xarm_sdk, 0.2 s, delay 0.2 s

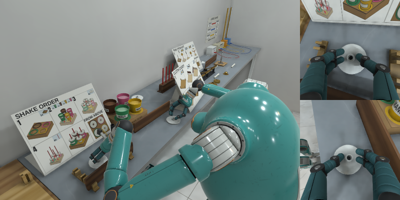R 418 -233 41, 33 57 -75, 94 -26 22, 28, tips 0 -23 146, 12 22 147, -12 22 147. L 532 283 38, 56 24 -79, 14 -97 -20, 27, tips 0 23 145, 12 -22 146, -12 -22 147. Base. Camera -80 709 722, 52 -71 -48, -81 -59 0
right.set_servo_cartesian([417.6, -232.6, 40.6, 163.8, -38.8, 84.8])
right.set_gripper_position(187)
right.move_thumb(0.0, -22.9, 145.7)
right.move_index(11.5, 21.9, 146.5)
right.move_middle(-11.5, 22.0, 147.0)
left.set_servo_cartesian([532.0, 282.8, 37.9, -166.1, -35.1, 0.4])
left.set_gripper_position(185)
left.move_thumb(0.0, 22.9, 145.3)
left.move_index(11.5, -21.5, 146.2)
left.move_middle(-11.5, -21.9, 146.6)
base.move(0.0, 0.0, 0.0)

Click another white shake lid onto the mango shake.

right.set_servo_cartesian([420.1, -229.3, 26.3, 163.8, -38.8, 84.7])
right.set_gripper_position(94)
right.move_thumb(0.0, -16.0, 145.5)
right.move_index(11.5, 15.5, 146.5)
right.move_middle(-11.5, 14.3, 146.5)
left.set_servo_cartesian([536.3, 284.5, 23.7, -166.2, -35.2, 0.4])
left.set_gripper_position(109)
left.move_thumb(0.0, 17.2, 145.2)
left.move_index(11.5, -16.4, 146.0)
left.move_middle(-11.5, -15.5, 146.6)
